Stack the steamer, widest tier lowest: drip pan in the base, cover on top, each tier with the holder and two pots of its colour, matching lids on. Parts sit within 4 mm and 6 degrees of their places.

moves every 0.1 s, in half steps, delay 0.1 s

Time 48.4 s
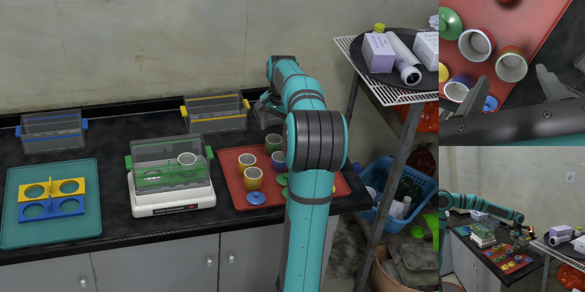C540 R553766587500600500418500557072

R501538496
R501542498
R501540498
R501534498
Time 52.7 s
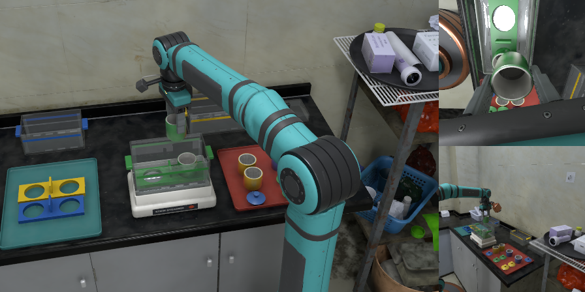C540 R476727543500600500456500590055

R430522459499512502500
R460530474
R483524489
R495510496502502501500
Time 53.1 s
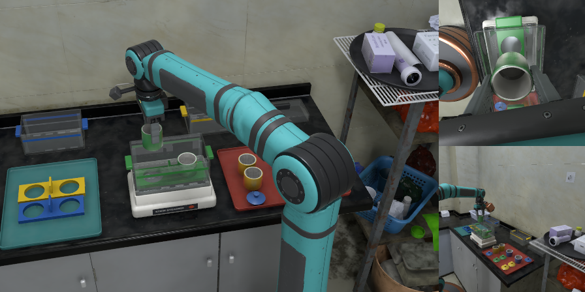C540 R463730535500600500463500593055

R500500497
hold
hold
hold
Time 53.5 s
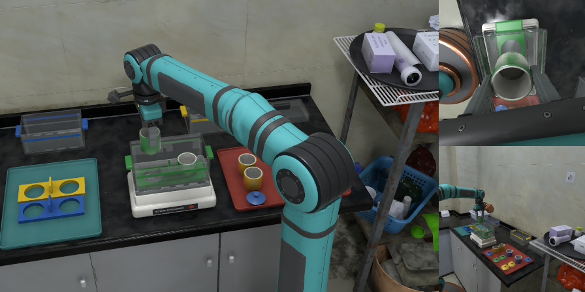C540 R462731535500600500464500593055

R501512498
R501530498
R501558498
R501576498
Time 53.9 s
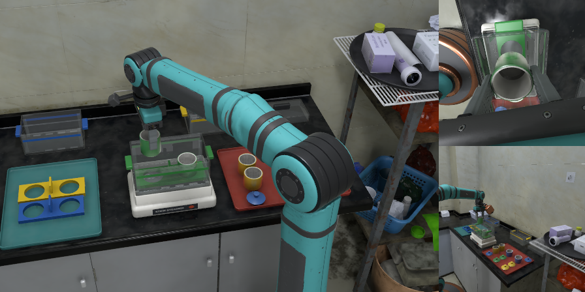C540 R462735535500600500464500593055

R502584497
R502580497
R502570497500500500500
R502560497
